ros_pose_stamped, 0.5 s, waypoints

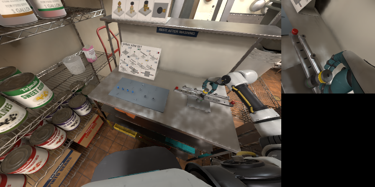R 469 -551 1028, -1 -1 -100, 100 4 -1, 36, tips 15 21 125, 23 72 125, 6 73 126, -9 40 65, -21 39 60. Base. Camera 69 -17 1525, 65 -8 -75, -13 -99 0
pose: {position: {x: 0.4685, y: -0.5511, z: 1.0279}, orientation: {x: 0.693, y: 0.721, z: -0.007, w: 0.001}}
gripper: {position: 0.0363}
thumb: {thumb_x: 0.0152, thumb_y: 0.0211, thumb_z: 0.1248}
index: {index_x: 0.0235, index_y: 0.0720, index_z: 0.1250}
middle: {middle_x: 0.0062, middle_y: 0.0729, middle_z: 0.1256}
ring: {ring_x: -0.0095, ring_y: 0.0401, ring_z: 0.0654}
little: {little_x: -0.0210, little_y: 0.0390, little_z: 0.0597}
base: {forward: 0.0000, left: 0.0000, turn_left: 0.000}

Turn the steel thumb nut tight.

pose: {position: {x: 0.4698, y: -0.5531, z: 1.0279}, orientation: {x: 0.389, y: 0.921, z: -0.004, w: 0.001}}
gripper: {position: 0.0365}
thumb: {thumb_x: 0.0151, thumb_y: 0.0212, thumb_z: 0.1248}
index: {index_x: 0.0235, index_y: 0.0721, index_z: 0.1250}
middle: {middle_x: 0.0061, middle_y: 0.0735, middle_z: 0.1256}
ring: {ring_x: -0.0095, ring_y: 0.0403, ring_z: 0.0650}
little: {little_x: -0.0207, little_y: 0.0390, little_z: 0.0598}
